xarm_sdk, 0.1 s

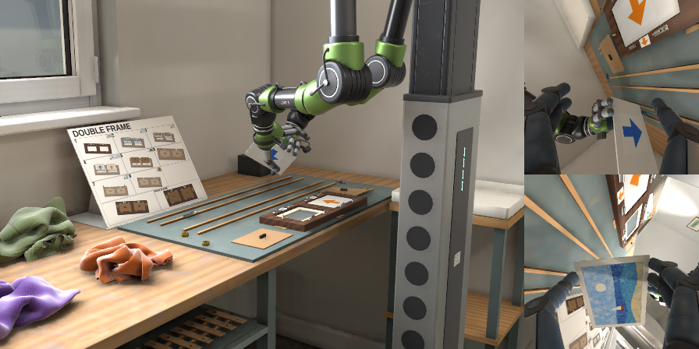R 440 -108 125, -35 81 -48, -70 12 70, 95, tips 0 -55 145, 12 57 146, -12 57 146. L 367 -39 174, -11 -84 -52, 48 41 -77, 114, tips 0 66 145, 12 -65 147, -12 -65 147. Base. Camera -673 1575 508, 57 -80 -21, -82 -58 0
right.set_servo_cartesian([440.0, -107.9, 125.5, 124.4, 31.6, -137.0])
right.set_gripper_position(643)
right.move_thumb(0.0, -55.1, 145.4)
right.move_index(11.5, 57.3, 146.4)
right.move_middle(-11.5, 57.4, 146.4)
left.set_servo_cartesian([367.0, -38.9, 173.8, -124.1, 21.1, 158.6])
left.set_gripper_position(771)
left.move_thumb(0.0, 66.4, 145.3)
left.move_index(11.5, -65.0, 146.6)
left.move_middle(-11.5, -65.0, 146.7)
base.move(0.0, 0.0, 0.0)

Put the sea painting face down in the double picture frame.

right.set_servo_cartesian([401.4, -96.2, 147.9, 96.2, 28.6, -161.5])
right.set_gripper_position(545)
right.move_thumb(0.0, -45.9, 146.1)
right.move_index(11.5, 48.3, 147.3)
right.move_middle(-11.5, 49.4, 147.3)
left.set_servo_cartesian([395.3, -30.3, 197.5, -110.6, 16.0, 174.7])
left.move_index(11.5, -64.5, 146.6)
left.move_middle(-11.5, -65.4, 146.8)
base.move(-0.2, 0.2, 0.0)
